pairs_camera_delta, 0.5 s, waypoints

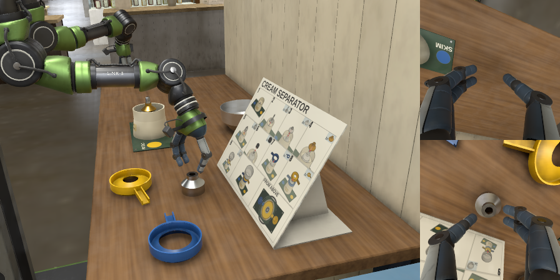R -49 62 1048, -1 90 43, -75 -29 60, 45, tips 0 -32 146, 12 31 147, -12 30 146. L -354 -269 1660, 4 93 38, -45 -32 83, 46, tips 0 32 145, 12 -31 147, -12 -31 147. Base. Camera 545, -4 -92 -39

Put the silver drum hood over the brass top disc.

R: position x=+0 y=+2 z=+0 grip=-1 thumb thumb_x=+0 thumb_y=+0 thumb_z=+0 index index_x=+0 index_y=+0 index_z=+0 middle middle_x=+0 middle_y=+0 middle_z=+0 | L: position x=-7 y=-5 z=+14 rotation rx=+0.7 ry=-1.8 rz=-0.4 grip=-1 thumb thumb_x=+0 thumb_y=+0 thumb_z=+0 index index_x=+0 index_y=+0 index_z=+0 middle middle_x=+0 middle_y=+0 middle_z=+0 | base forward=+0 left=+0 turn_left=+0.0
